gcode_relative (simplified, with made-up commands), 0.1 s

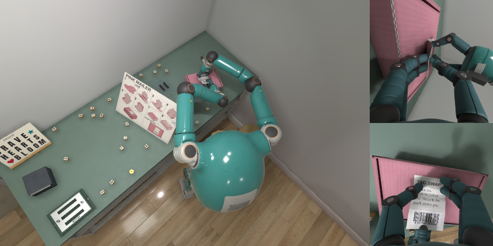R 662 -68 895, 15 0 -99, 31 -95 4, 34, tips 0 -26 145, 12 25 146, -12 25 146. L 580 -72 920, 90 6 -43, 42 11 90, 8, tips 0 11 146, 12 -13 147, -12 -14 146. Base. Camera -178 430 2133, 37 -21 -91, -24 -96 12

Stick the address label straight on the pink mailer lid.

T1 G91 G1 X0.0 Y0.0 Z0.0 A0.0 B0.0 C0.0 S35.0
T2 G91 G1 X0.0 Y0.0 Z0.0 A0.0 B0.0 C0.0 S18.2
T2 M100 (middle) 0.0 -2.0 0.9
